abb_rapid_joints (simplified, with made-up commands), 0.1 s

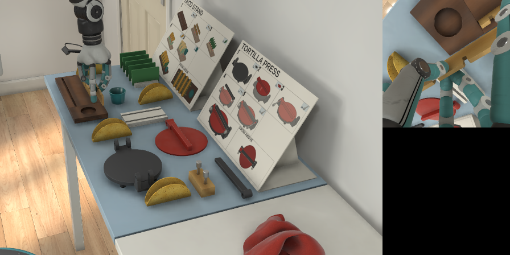R joints 10 31 124 -14 25 27, 469 -98 112, -2 -10 -99, 92 -40 3, 2, tips 0 -8 146, 95 -31 143, 6 8 146, -6 8 146, -89 -29 145. Torso joints 827. Base. Camera -405 -1448 921, 59 62 -51, 73 -68 3
MoveAbsJ [10.0,31.3,124.5,-14.2,24.7,26.6], v10, fine, tool0;
g_MoveTo 2.3;
Set_thumb [0.0,-7.9,145.9];
Set_index [95.2,-30.7,143.1];
Set_middle [6.0,8.0,146.4];
Set_ring [-5.5,7.9,146.3];
Set_little [-89.3,-28.7,144.7];
Set_torso [827.1];
Set_base [0.0,0.0,0.0];

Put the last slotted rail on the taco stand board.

MoveAbsJ [1.8,29.8,128.2,-14.6,23.2,32.2], v400, fine, tool0;
g_MoveTo 11.2;
Set_thumb [0.0,15.6,128.1];
Set_index [99.4,-32.0,140.1];
Set_middle [-7.6,-9.8,130.5];
Set_ring [7.8,-9.9,130.5];
Set_little [-89.1,-28.6,144.7];
Set_base [0.0,-0.1,0.0];
